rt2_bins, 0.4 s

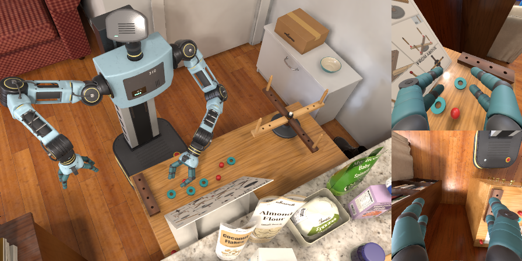R 322 -427 931, 0 0 -100, 0 100 0, 112, tips 19 -66 131, 19 66 131, -19 66 131, -19 -66 131. L 507 -83 798, 30 -77 -56, -93 -37 1, 48, tips 19 32 131, 19 -32 131, -19 -32 131, -19 33 131. Base. Camera 1011 -355 2087, -44 31 -84, 56 83 2

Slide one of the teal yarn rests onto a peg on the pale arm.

0 128 128 128 128 128 128 0 128 128 128 128 128 128 128 128 128 128 128 128 129 109 104 128 128 128 144 128 128 128 128 128 128 128 128 128 128 128 128 128 128 128
